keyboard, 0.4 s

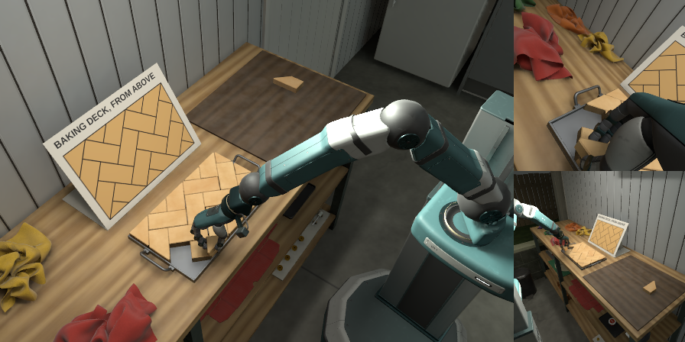R -95 1039 640, 0 98 -17, -97 4 23, 20, tips 15 27 124, 21 58 125, 4 66 125. Base. Camera 1114, 2 76 65, 100 -3 0

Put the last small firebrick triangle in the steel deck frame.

> x15 B 55 0 0.0
